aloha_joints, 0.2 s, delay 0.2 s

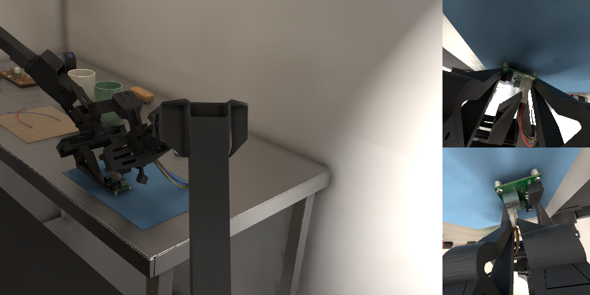R joints 56 28 86 52 33 -72, 320 71 42, -1 76 -65, -100 -3 -2, 5. L joints 44 12 118 72 36 -103, 309 72 17, -2 -76 -66, 100 -1 -1, 39. Camera -224 -704 520, 68 61 -41, 70 -71 9
[0.770, 0.206, 2.054, 1.256, 0.622, -1.793, 0.59, 0.975, 0.487, 1.503, 0.901, 0.584, -1.262, 0.08]

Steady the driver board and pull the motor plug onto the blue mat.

[0.770, 0.206, 2.054, 1.257, 0.621, -1.790, 0.51, 0.974, 0.487, 1.491, 0.882, 0.597, -1.239, 0.00]
